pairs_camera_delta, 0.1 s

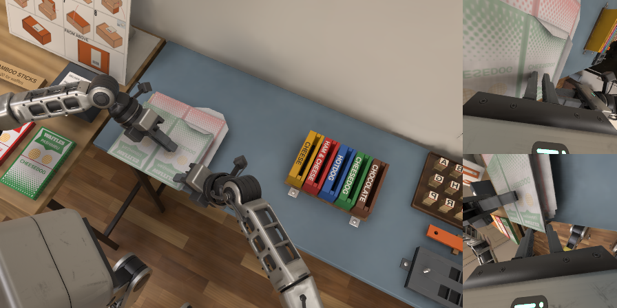R -114 68 907, -65 -4 76, 60 60 54, 26. L -154 -19 955, 62 57 54, 64 3 -77, 11. Base. Camera 906, 0 -41 -91

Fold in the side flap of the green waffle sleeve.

R: position x=+13 y=-25 z=+10 rotation rx=+0.3 ry=-0.2 rz=+0.2 grip=-1 | L: position x=-1 y=+9 z=+17 rotation rx=-0.4 ry=-1.6 rz=+1.0 grip=+2 | base forward=+0 left=+0 turn_left=+0.0
